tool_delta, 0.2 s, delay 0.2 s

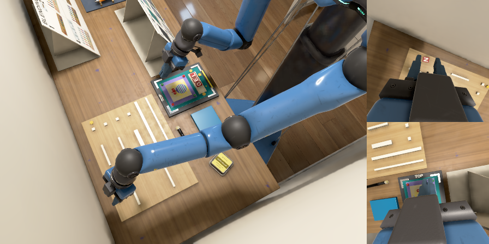R -18 904 584, -42 88 -22, -46 0 89, 2. L -170 908 116, -33 91 -27, -63 0 78, 35. Base. Camera 1022, 6 92 39, 100 -6 0

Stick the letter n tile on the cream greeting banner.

R484500532500500500504 L485500532 B500500500
